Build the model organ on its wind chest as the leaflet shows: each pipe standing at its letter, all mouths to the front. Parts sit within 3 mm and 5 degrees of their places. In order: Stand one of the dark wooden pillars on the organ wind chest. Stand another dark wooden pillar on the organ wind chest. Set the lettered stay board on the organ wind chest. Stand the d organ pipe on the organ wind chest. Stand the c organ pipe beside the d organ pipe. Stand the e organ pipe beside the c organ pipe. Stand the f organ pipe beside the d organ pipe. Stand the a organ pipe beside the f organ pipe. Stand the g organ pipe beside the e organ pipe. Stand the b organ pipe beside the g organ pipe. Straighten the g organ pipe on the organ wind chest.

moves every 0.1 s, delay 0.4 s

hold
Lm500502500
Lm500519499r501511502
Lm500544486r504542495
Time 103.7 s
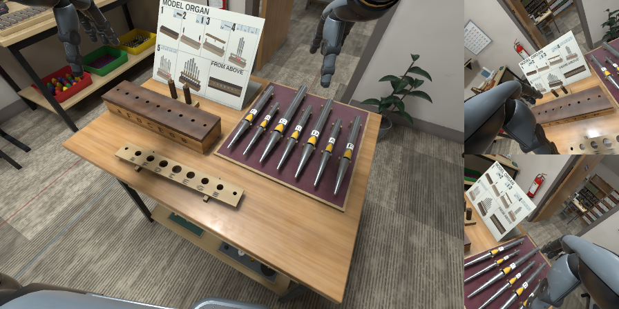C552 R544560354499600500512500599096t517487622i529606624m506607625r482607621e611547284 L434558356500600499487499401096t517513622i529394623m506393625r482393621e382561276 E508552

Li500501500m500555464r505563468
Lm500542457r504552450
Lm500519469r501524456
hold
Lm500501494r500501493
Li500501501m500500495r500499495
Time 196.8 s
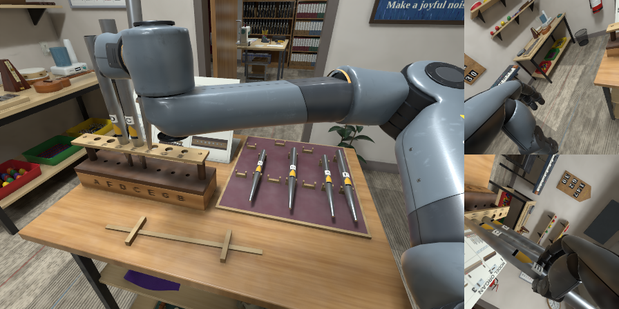C533 R450524368501509600400497501020t516529623i525565625m506565624r486543556e562529329 L358549273500600501570501428068t517496624i527411625m506411625r487460566e381561187 E475533

R505506516501499500500
hold
R501500502
hold
hold
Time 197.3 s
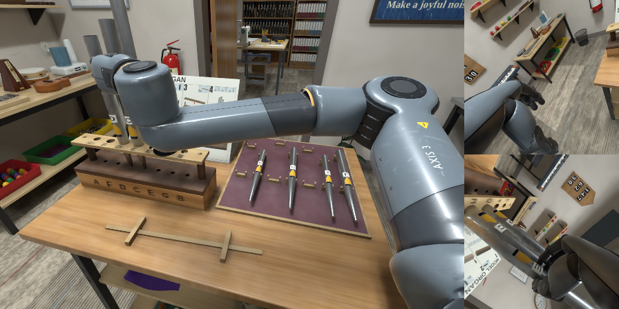C533 R446530378501500600400500501020t516529623i525565625m506565624r486543556e559535331 L358549273500600501570501428068t517496624i527411625m506411625r487460566e380561187 E475533

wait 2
R500502501
R500505502500500501500
R500511504
R500517505501500501500
R500525504e500510502
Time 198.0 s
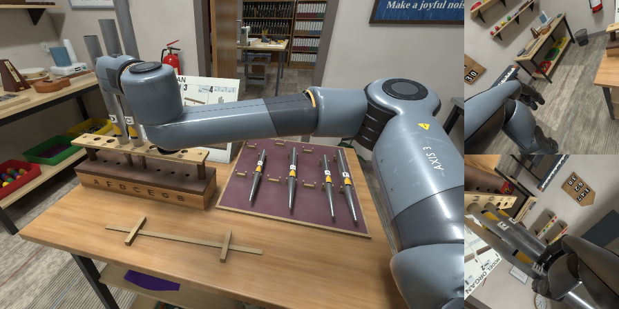C533 R447530379500500600400500500020t516529623i525565625m506565624r486543556e560535331 L358549273500600501570501428068t517496624i527411625m506411625r487460566e381561187 E475533

R500529503500500501500
R500529501499500501500
R500526501499500500500
R500520501
R500512500
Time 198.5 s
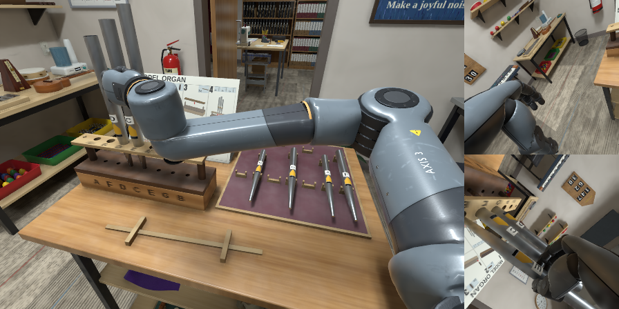C533 R447539381501499600400498500020t516529623i525565625m506565624r486543556e560540332 L358549273500600501570501428068t517496624i527411625m506411625r487460566e381561187 E475533

R500505499
hold
R501500500499500500500
hold
R500499500
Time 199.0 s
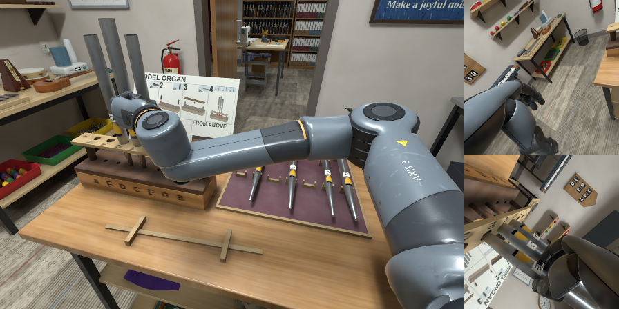C533 R446550382501500600400498501020t516529623i525565625m506565624r486543556e559545333 L358549273500600501570501428068t517496624i527411625m506411625r487460566e381561187 E475533

hold
hold
hold
R500501500
R500502500
R499504500500500499500
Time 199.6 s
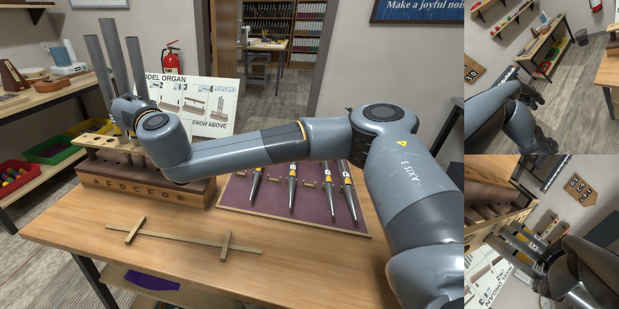C533 R447551382501501600400498501020t516529623i525565625m506565624r486543556e559545333 L358549273500600501570501428068t517496624i527411625m506411625r487460566e381561187 E475533

R499505500
R500505500
R500504500
R500504500
R500504500
R500505500
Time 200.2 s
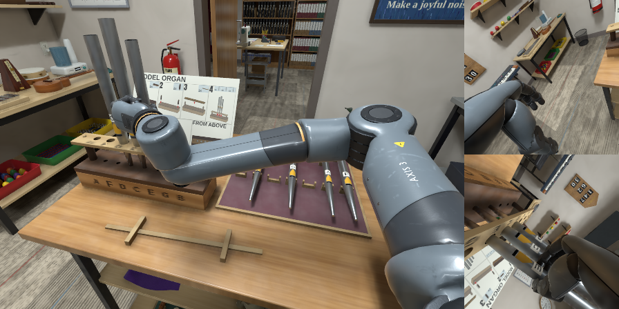C533 R446553382501501600400499501020t516529623i525565625m506565624r486543556e559546333 L358549273500600501570501428068t517496624i527411625m506411625r487460566e381561187 E475533

R500505500499500499500
R500505500
R499504500e498497500
R500504500e499498500
R500501500
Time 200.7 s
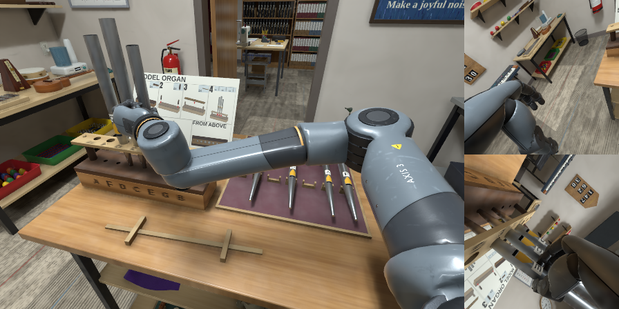C533 R446555382501501600400499501020t516529623i525565625m506565624r486543556e559547333 L358549273500600501570501428068t517496624i527411625m506411625r487460566e381561187 E475533

hold
hold
Rt503520493i499489496m500490496
Rt501507498i500496499m500497499
Rt500499500i500501500m500501500
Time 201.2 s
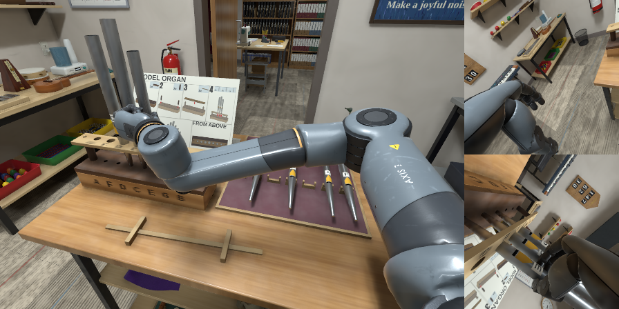C533 R446557382501502600400500501020t516529623i525565625m506565624r486543556e558547333 L358549273500600501570501428068t517496624i527411625m506411625r487460566e381561187 E475533

Rt500499500
Rt500499500i500502500m500502500
Rt500499500i500502500m500502500
Rt500496500i500504500m500505500r500499502
Rt500496500m500505500r500499505
Rm500503500r500500506
Rr500499505
Rr500499505
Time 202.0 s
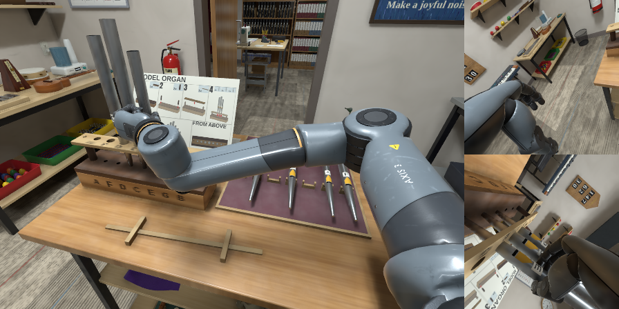C533 R446557382501502600400500501026t516526623i525568625m506568624r486542556e558547333 L358549273500600501570501428068t517496624i527411625m506411625r487460566e381561187 E475533

Rr500499504
hold
hold
Rr500500501
R500500499
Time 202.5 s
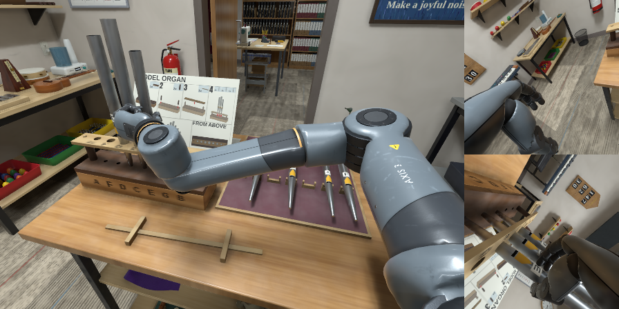C533 R446557382501502600400500501032t516523623i526571625m506572624r487541565e558547333 L358549273500600501570501428068t517496624i527411625m506411625r487460566e381561187 E475533

hold
R500500499
R500500499
R500500498
hold
R500500499m500499500
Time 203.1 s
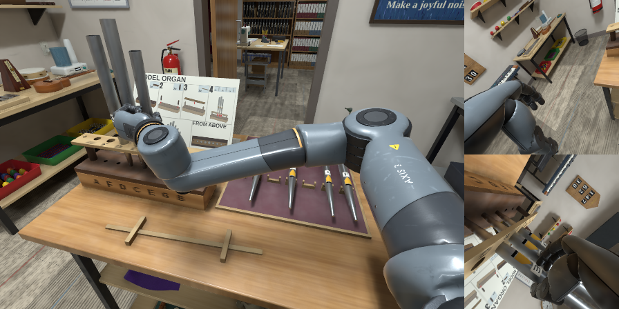C533 R446557382501502600400500501032t516523623i526571625m506572624r487541567e558547333 L358549273500600501570501428068t517496624i527411625m506411625r487460566e381561187 E475533

R500500498
hold
R501500498
R500500496
R500499493
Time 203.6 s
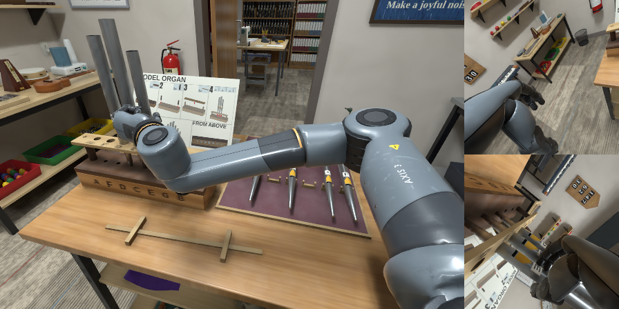C533 R446558381501502600400500501032t516523623i526571625m506571624r487541567e558547333 L358549273500600501570501428068t517496624i527411625m506411625r487460566e381561187 E475533

R500499490
R503499484499500500500
R507500479497501501500
R519502481493502501500
R533505487489503501500
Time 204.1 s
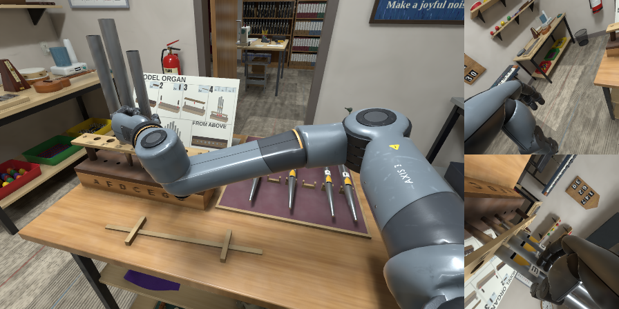C533 R446557378501502600400500501032t516523623i526571625m506571624r487541567e558547333 L358549273500600501570501428068t517496624i527411625m506411625r487460566e381561187 E475533

R544505499485504501500e539488486
R550505509483505501500e544486481
R551505515483507501500e542486478
R551505518483508501500
R550505519482508501500
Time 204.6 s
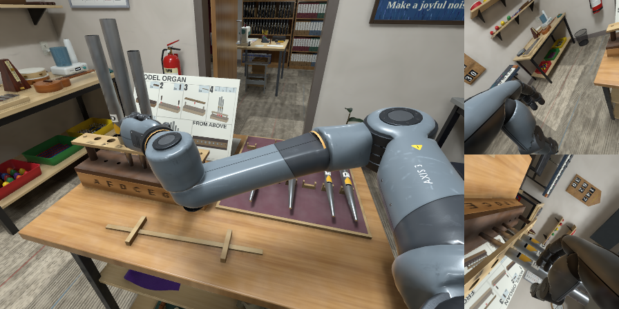C533 R460560371504518598400499504032t516523623i526571625m506571624r487541567e571544330 L358549273500600501570501428068t517496624i527411625m506411625r487460566e381561187 E475533

R550504520482508501500
R550504521483508501500
R551503521483508502500
R551503521483507503500
R551503520483507503500
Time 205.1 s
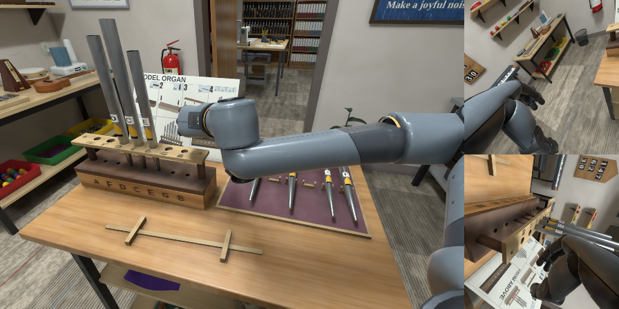C533 R488564380516549586402501518032t516523623i526571625m506571624r487541567e591538317 L358549273500600501570501428068t517496624i527411625m506411625r487460566e381561187 E475533

R552503519484506503500
R552504518484505504500
R553505516484503505500
R554505514484502505500
R554506512484501506500
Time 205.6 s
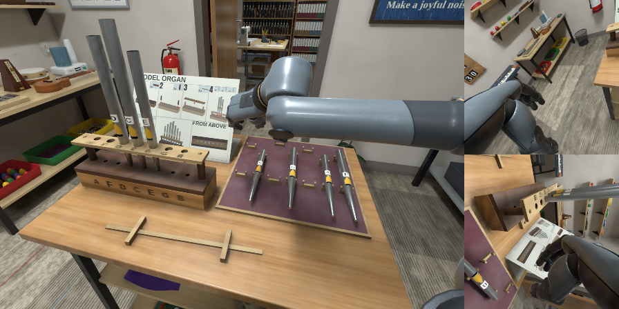C533 R516567391523574564404504529032t516523623i526571625m506571624r487541567e602534304 L358549273500600501570501428068t517496624i527411625m506411625r487460566e381561187 E475533

R554507509484500506500
R555508506485499506500
R555510503485499506500
R553513499485498506500
R551515496484498506500
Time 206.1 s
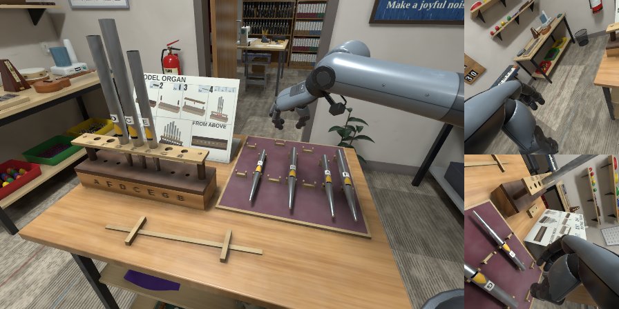C533 R545570399516591538405504530032t516523623i526571625m506571624r487541567e605533299 L358549273500600501570501428068t517496624i527411625m506411625r487460566e381561187 E475533

R549521493485498505500
R545526491486498504500e493503512
R537532490490499503500
R527535491494499502500
R517532492
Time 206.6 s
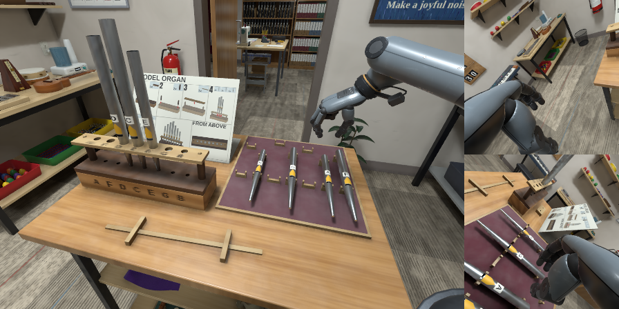C533 R574578397504599511403501526032t516523623i526571625m506571624r487541567e604535302 L358549273500600501570501428068t517496624i527411625m506411625r487460566e381561187 E475533

R508522496499500500500
R503511498
hold
hold
hold
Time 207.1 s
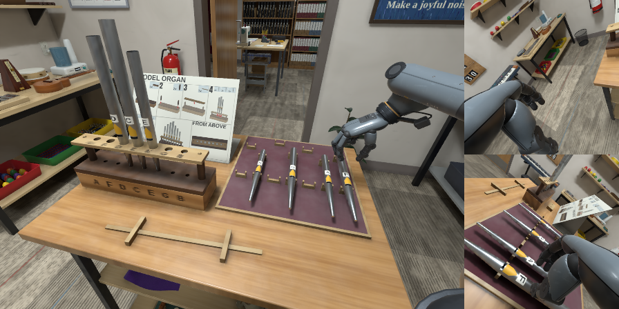C533 R587595393500600500403500524032t516523623i526571625m506571624r487541567e603537304 L358549273500600501570501428068t517496624i527411625m506411625r487460566e380561187 E475533

R499507501t501502500i500498500
R499515501499499500500t501508499i500495499m500496499r500500498
R499521501t500502500i500498500m500499500r500499500
R500524501t501509498i500495499m500495499r500500498
R500522500t500497501i500502501m500501501r500500501
R500516500i500502500
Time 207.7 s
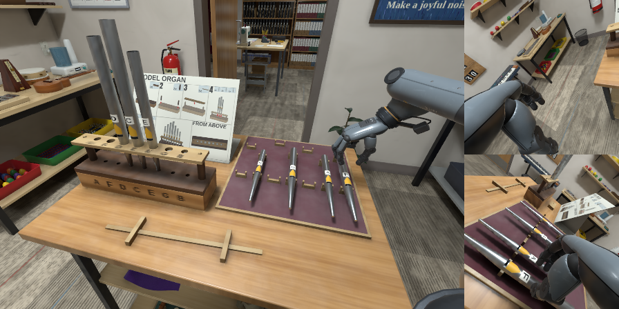C533 R587598393500600500403500524031t517523623i526570625m506571624r487541567e603538305 L358549273500600501570501428068t517496624i527411625m506411625r487460566e381561187 E475533

R500509499
hold
R500500500
hold
hold
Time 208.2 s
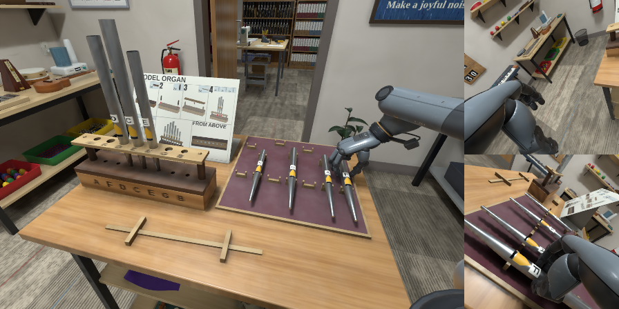C533 R587609393500600499403500523027t517526624i526569625m506569625r487540566e602541307 L358549273500600501570501428068t517496624i527411625m506411625r487460566e381561187 E475533

Rt500504500i500498500m500497500
Rt500506500i500496500m500495500
Rm500495500
Rt500502500i500496500m500499500
Rt500506498i500498499m500497498
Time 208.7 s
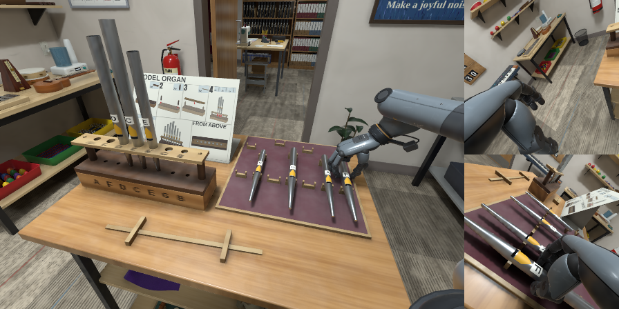C533 R587609393500600499403500523027t517525624i526569624m506569625r487540567e602541307 L358549273500600501570501428068t517496624i527411625m506411625r487460566e381561187 E475533

Rt501517495i499493498m500492497r500500498
Rt503527490i499489496m500487494r500500497
Rt503528489i499487496m500486494
R500499500m500486494r500500497
R500496500i499487496r500500497
R499491500
